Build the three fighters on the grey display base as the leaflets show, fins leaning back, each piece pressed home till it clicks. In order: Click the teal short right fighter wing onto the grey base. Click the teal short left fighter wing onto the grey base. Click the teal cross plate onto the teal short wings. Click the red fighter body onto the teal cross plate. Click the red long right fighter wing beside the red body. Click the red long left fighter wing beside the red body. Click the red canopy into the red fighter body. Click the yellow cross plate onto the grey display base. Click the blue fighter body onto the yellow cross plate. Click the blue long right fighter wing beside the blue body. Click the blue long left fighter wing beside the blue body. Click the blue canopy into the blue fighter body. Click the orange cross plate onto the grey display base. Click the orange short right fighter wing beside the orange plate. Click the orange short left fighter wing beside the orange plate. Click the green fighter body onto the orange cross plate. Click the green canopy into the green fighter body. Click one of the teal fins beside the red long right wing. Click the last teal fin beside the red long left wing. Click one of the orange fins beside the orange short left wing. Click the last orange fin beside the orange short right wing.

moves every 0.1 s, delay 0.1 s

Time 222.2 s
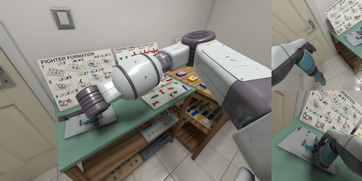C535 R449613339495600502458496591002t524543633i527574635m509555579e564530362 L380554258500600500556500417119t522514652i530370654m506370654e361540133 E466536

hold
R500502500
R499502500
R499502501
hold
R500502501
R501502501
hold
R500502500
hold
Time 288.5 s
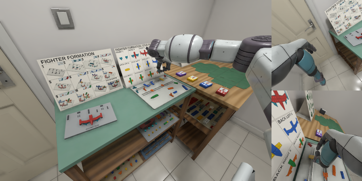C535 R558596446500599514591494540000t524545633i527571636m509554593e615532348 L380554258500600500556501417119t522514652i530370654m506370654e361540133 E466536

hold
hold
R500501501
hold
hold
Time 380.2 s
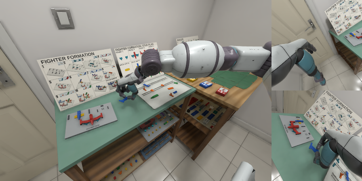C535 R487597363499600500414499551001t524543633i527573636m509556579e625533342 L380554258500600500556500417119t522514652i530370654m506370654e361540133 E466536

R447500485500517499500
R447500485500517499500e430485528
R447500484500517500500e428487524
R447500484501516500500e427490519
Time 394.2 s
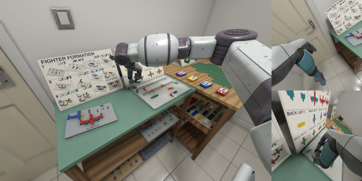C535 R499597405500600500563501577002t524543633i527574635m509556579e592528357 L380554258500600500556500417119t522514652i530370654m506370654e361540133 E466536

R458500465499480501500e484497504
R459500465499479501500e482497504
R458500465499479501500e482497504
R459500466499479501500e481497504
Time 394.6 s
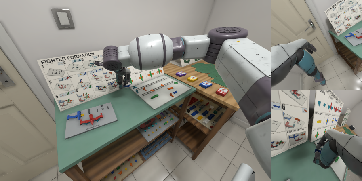C535 R481597391500600499538501593002t524543633i527574635m509556578e585526359 L380555258500600500556500417119t522514652i530370654m506370654e361540133 E466536

R459500465498478500500e479498504
R458500466499478501500e479497503
R458501466499479501500e475497503
R458500466499480501500e475497503
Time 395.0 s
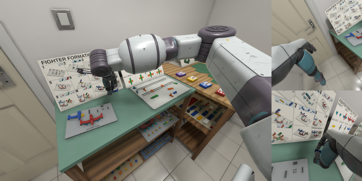C535 R464597376500600498508502600002t524543633i527574635m509556578e576525360 L380555258500600500556500417119t522514652i530370654m506370654e361540132 E466536

R458498465499481501500e471496502
R459501465499483501500e468499502
R459504466499484500500e467501502
R461509468499486500500e466504501
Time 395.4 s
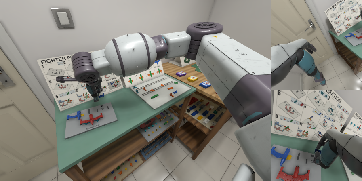C535 R447597362501600497480503598002t524543633i527574635m509556578e563523361 L380554258500600500556500417119t522514652i530370654m506370654e361540133 E466536

R465514471499488501500e470508501
R474520478499491501500e477511501
R483524486499495501500e483513501
R492522494500498501500e491511501
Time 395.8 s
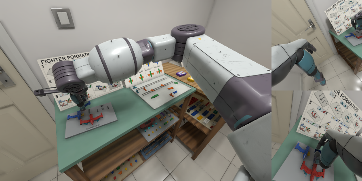C535 R433602349502600496463504593002t524543633i527574635m509556578e550525362 L380554258500600500556500417119t522514652i530370654m506370654e361540133 E466536

R498517498
R500509500
hold
hold
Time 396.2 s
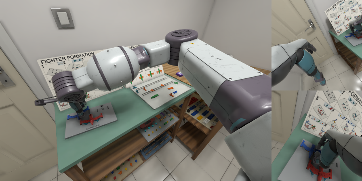C535 R430609348502600497462504592002t524543633i527574635m509556578e547529362 L380554258500600500556500417119t522514652i530370654m506370654e361540132 E466536

hold
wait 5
R501502500498500504500
R502503500496501507500
R503504501495502509500
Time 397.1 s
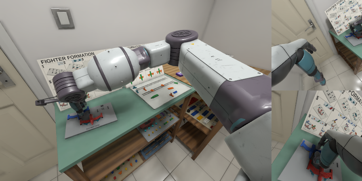C535 R430609348500600496461504592002t524543633i527574635m509556578e548530362 L380554258500600500556500417119t522514652i530370654m506370654e361540133 E466536

R502503500496502509500
R501505500497502506500
R500506500
R499506500e499502500
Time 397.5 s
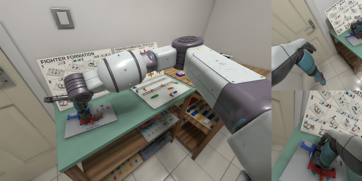C535 R430611347488599490464505593002t524543633i527574635m509556578e555535363 L380554258500600500556501417119t522514652i530370654m506370654e361540132 E466536

R500505500e499499500
R500503499
hold
R499502499
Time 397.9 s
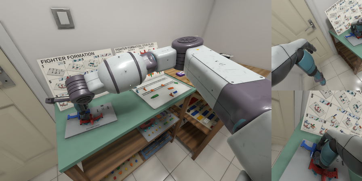C535 R430612347488599490464505593002t524543633i527574635m509556578e555535363 L380554258500600500556501417119t522514652i530370654m506370654e361540133 E466536

hold
R499502501
hold
R500502501
R501502500
hold
R500501500
hold
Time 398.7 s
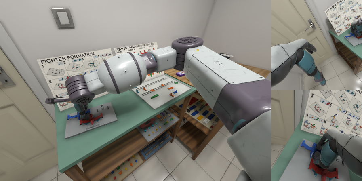C535 R430613347488599490464505593002t524543633i527574635m509556578e555535363 L380554258500600500556501417119t522514652i530370654m506370654e361540133 E466536

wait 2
Rt502507497i501495498
Rt501505498i500496499
Rt500502499i500499499
R500500500t500499500i500501500
R500495500
R500490500t500501500i500499500m500498514
Rt501504499i501497499m500498513
R500497500t501506498i501494498m500499507
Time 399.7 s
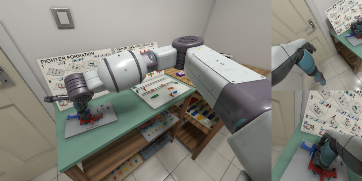C535 R430610347488599490464505593001t524543633i527574635m509554585e555535363 L380554258500600500556500417119t522514652i530370654m506370654e361540133 E466536

Rt500502500i500498500m499501504
Rt499503501i500496501
Rt499502501
Rt500503501i501496501
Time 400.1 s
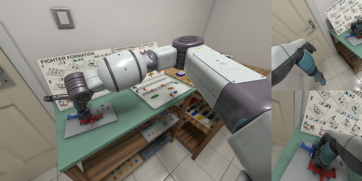C535 R430610347488599490464505593000t524547633i527569635m508555592e555534363 L380554258500600500556500417119t522514652i530370654m506370654e361540132 E466536

Rt500504500i500496500m500500501
R500500500501499500500t500502499i500498499m501500500
R499500500503498497500t501504497i501495497m500500497
R499500499506496494500t501502499i501497499m500499496
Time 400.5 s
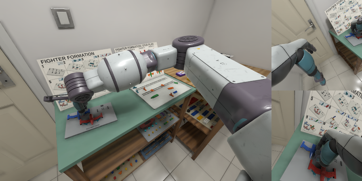C535 R430610347489599491463504593000t524549633i528567636m509555593e555534363 L380554258500600500556500417119t522514652i530370654m506370654e361540133 E466536

R499499498507495492500t500502499m500500496e483487498
R499500498507495492500m500500496
R500502500504497495500t500502499i500498499
R500505500m500500497
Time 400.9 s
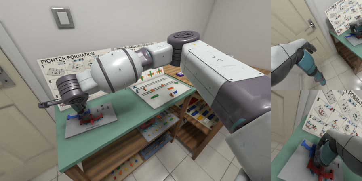C535 R430610347499600500457500590000t524549633i528566636m509555587e549530362 L380554258500600500556500417119t522514652i530370654m506370654e361540133 E466536

R501508501
R500509500i500499499m500500499
R500510500t500501499
R500511500500500499500t501504499i501497499
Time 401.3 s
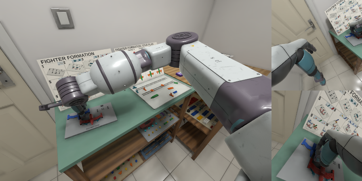C535 R430612348499600500457500590000t524550632i528565634m509555585e548531362 L380554258500600500556501417119t522514652i530370654m506370654e361540133 E466536

R500511500t501506498i501494498m500500498
Rm500500496
hold
Rm500500497
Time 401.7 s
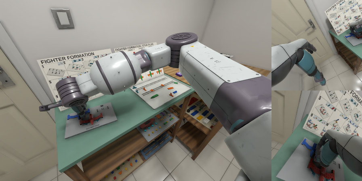C535 R430612348499600500457499590000t524550632i528565633m509555583e548532362 L380554258500600501556501417119t522514652i530370654m506370654e361540133 E466536

R501510500m500501497
hold
hold
R501507500
R501506500
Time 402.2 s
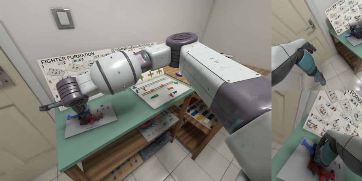C535 R430612348499600500457499590000t524550632i528565633m509556579e548532363 L380554258500600501556501417119t522514652i530370654m506370654e361540133 E466536

R500508500
R501510500e498502500
R501513500e498504500
R501516500e497505500
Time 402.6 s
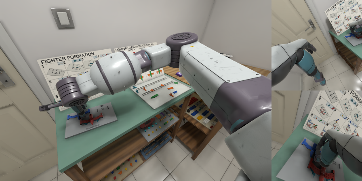C535 R430612348499600500457500590000t524550632i528564633m509556579e548532362 L380554258500600501556501417119t522514652i530370654m506370654e361540133 E466536

hold
hold
hold
R501508499
R501501499i500496500
